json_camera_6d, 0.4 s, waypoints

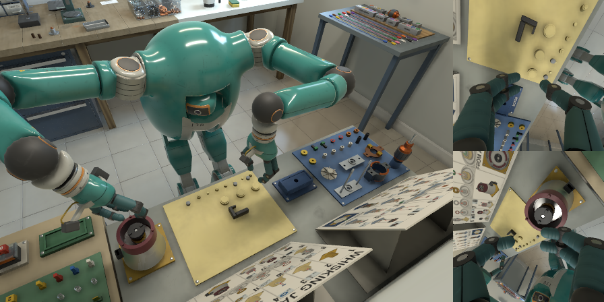R -210 144 592, 46 56 69, -86 7 51, 37, tips 0 -29 129, 12 26 131, -12 25 131. L 92 62 772, -1 68 73, -70 -52 48, 32, tips 0 27 146, 12 -21 147, -12 -21 147. Base. Camera 709, 1 -69 -72
{"right": {"position": [-0.210, 0.144, 0.592], "rotation": [-0.237, 0.822, -0.517, -0.858, 0.073, 0.509], "gripper": 0.037, "thumb": [0.000, -0.029, 0.129], "index": [0.012, 0.026, 0.131], "middle": [-0.012, 0.025, 0.131]}, "left": {"position": [0.092, 0.062, 0.772], "rotation": [-0.710, 0.511, -0.484, -0.704, -0.524, 0.479], "gripper": 0.032, "thumb": [0.000, 0.027, 0.146], "index": [0.012, -0.021, 0.147], "middle": [-0.012, -0.021, 0.147]}, "base": [0.000, 0.000, 0.000]}

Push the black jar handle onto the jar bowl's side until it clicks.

{"right": {"position": [-0.206, 0.138, 0.587], "rotation": [0.145, 0.820, -0.553, -0.776, 0.441, 0.451], "gripper": 0.028, "thumb": [0.000, -0.025, 0.129], "index": [0.012, 0.021, 0.130], "middle": [-0.012, 0.022, 0.130]}, "left": {"position": [0.054, 0.142, 0.754], "rotation": [-0.880, 0.339, -0.332, -0.474, -0.644, 0.601], "gripper": 0.010, "thumb": [0.000, 0.011, 0.142], "index": [0.012, -0.010, 0.144], "middle": [-0.012, -0.010, 0.144]}, "base": [0.000, 0.000, 0.000]}
